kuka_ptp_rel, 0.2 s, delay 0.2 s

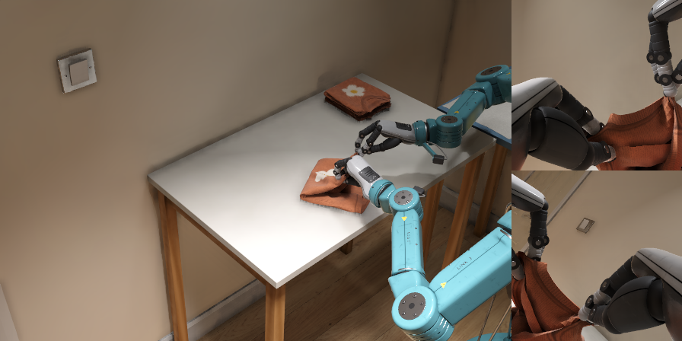R joints 69 45 -83 129 -23 -57 91, 553 -55 101, 64 37 -68, 65 21 73, 0, tips 13 50 123, 21 45 124, 3 53 127. L joints 53 41 -63 125 -19 -48 77, 564 53 95, 63 -39 -67, -65 21 -73, 0, tips 15 -38 125, 22 -51 126, 5 -50 125. Torso joints 180. Base. Camera 182 1312 1097, 35 -71 -60, -90 -44 0

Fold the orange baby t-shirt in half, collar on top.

R: PTP_REL {A1 -3.35, A2 0.43, A3 -0.32, A4 0.08, A5 -6.01, A6 0.20, A7 2.07}
L: PTP_REL {A1 -3.57, A2 -0.07, A3 0.54, A4 0.42, A5 -5.16, A6 1.03, A7 1.81}
